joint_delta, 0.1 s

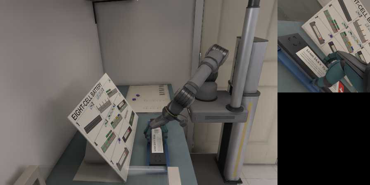R joints -87 48 -36 75 -11 48 70, 374 457 900, 0 -3 -100, 100 2 0, 53, tips 13 6 104, 18 72 105, 3 73 105. Torso joints 511. Base. Camera 373 1068 1389, 10 -91 -41, -100 -8 -6

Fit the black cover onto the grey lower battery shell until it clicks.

R494505494499496501511501t500499500i500501500m500502500 B500500500
